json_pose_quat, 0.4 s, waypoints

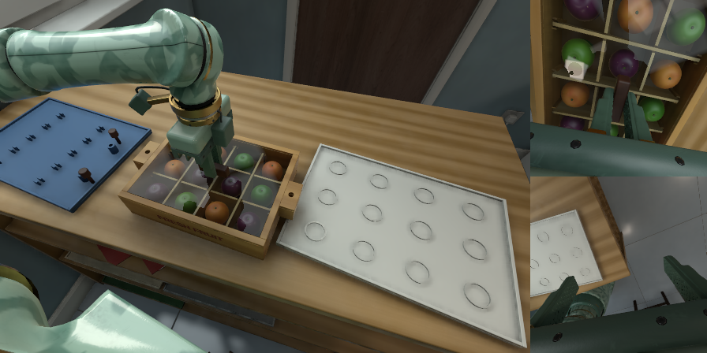R 542 -384 303, 0 0 -100, 0 -100 0, 110. L 417 249 80, 0 -1 -100, 99 10 0, 15. Base. Head 26 52. Camera 189 33 440, 55 27 -79, 44 -90 0
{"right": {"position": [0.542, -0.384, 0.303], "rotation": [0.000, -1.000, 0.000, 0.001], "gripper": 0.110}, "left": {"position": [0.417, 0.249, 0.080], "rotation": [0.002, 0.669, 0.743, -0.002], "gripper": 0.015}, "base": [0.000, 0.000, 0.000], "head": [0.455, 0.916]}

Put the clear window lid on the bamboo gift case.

{"left": {"position": [0.416, 0.249, 0.080], "gripper": 0.027}}
